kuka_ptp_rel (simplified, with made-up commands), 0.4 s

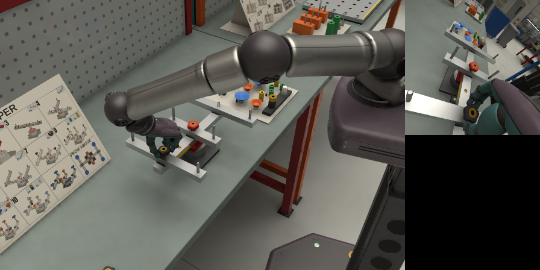R joints -45 77 -39 52 16 89 138, 565 198 126, 0 -1 -100, -49 -87 0, 28, tips 12 25 124, 23 67 125, 5 68 126, -10 43 56, -22 42 51. Torso joints 864. Base. Camera 165 952 909, 27 -71 -65, -94 -35 0

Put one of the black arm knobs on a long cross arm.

PTP_REL {A1 -0.09, A2 -0.12, A3 0.00, A4 0.22, A5 -0.02, A6 -0.10, A7 0.01}
GRIP(43.5)
SET_thumb({thumb_x 1.0, thumb_y -7.6, thumb_z 0.1})
SET_index({index_x 0.1, index_y 10.0, index_z -0.1})
SET_middle({middle_x 1.4, middle_y 9.1, middle_z -0.7})
SET_ring({ring_x 0.1, ring_y -1.2, ring_z 4.2})
SET_little({little_x -0.5, little_y -0.8, little_z 2.7})
